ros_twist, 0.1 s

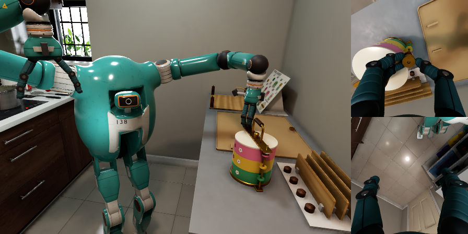R 288 -301 357, 0 0 -100, 0 100 0, 126, tips 0 -75 146, 12 74 147, -12 74 147. L 495 365 186, 0 0 -100, -36 93 0, 21, tips 0 20 145, 12 -18 146, -12 -19 146. Base. Camera 992 -353 519, -76 54 -36, 57 82 3

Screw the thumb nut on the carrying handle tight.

right_twist: {linear: {x: 0.000, y: 0.000, z: 0.000}, angular: {x: 0.00, y: 0.00, z: 0.00}}
right_gripper: {position: 0.126}
right_thumb: {thumb_x: 0.000, thumb_y: 0.000, thumb_z: 0.000}
right_index: {index_x: 0.000, index_y: 0.000, index_z: 0.000}
right_middle: {middle_x: 0.000, middle_y: 0.000, middle_z: 0.000}
left_twist: {linear: {x: 0.000, y: 0.000, z: 0.000}, angular: {x: 0.00, y: 0.00, z: 0.00}}
left_gripper: {position: 0.003}
left_thumb: {thumb_x: 0.000, thumb_y: -0.058, thumb_z: -0.034}
left_index: {index_x: 0.000, index_y: 0.050, index_z: -0.020}
left_middle: {middle_x: 0.000, middle_y: 0.048, middle_z: -0.022}
cmd_vel: {linear: {x: 0.000, y: 0.000}, angular: {z: 0.00}}
